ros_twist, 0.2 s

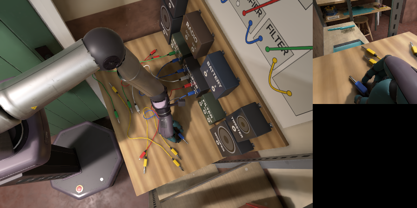R 584 -162 14, 50 -40 -77, -63 -78 0, 15, tips 16 25 125, 15 68 126, 6 43 74, -10 40 66, -21 39 60. Base. Camera 404 -234 892, 15 27 -95, 92 -38 4

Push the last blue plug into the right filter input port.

twist: {linear: {x: -0.001, y: -0.002, z: 0.000}, angular: {x: 0.00, y: 0.00, z: 0.00}}
gripper: {position: 0.010}
thumb: {thumb_x: -0.002, thumb_y: 0.030, thumb_z: 0.000}
index: {index_x: 0.001, index_y: -0.024, index_z: 0.000}
middle: {middle_x: 0.000, middle_y: 0.000, middle_z: 0.000}
ring: {ring_x: 0.000, ring_y: 0.000, ring_z: 0.000}
little: {little_x: 0.000, little_y: 0.000, little_z: 0.000}
cmd_vel: {linear: {x: 0.000, y: 0.000}, angular: {z: 0.00}}
